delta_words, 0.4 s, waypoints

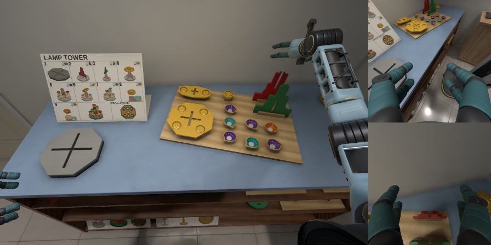R 435 361 682, 17 57 80, 98 0 -20, 112, tips 19 -66 131, 19 66 131, -19 66 131, -19 -66 131. L -395 417 135, 70 58 42, 51 0 -86, 64, tips 19 40 131, 19 -40 131, -19 -40 131, -19 40 131. Base. Head -15 49. Camera 1435, 0 76 65, 100 0 0

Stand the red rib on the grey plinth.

R down 41 near 2 tipaway 0 close 28t500517500i500483500m500483500r500517500 L right 0 tipaway 0 close 1t500500499
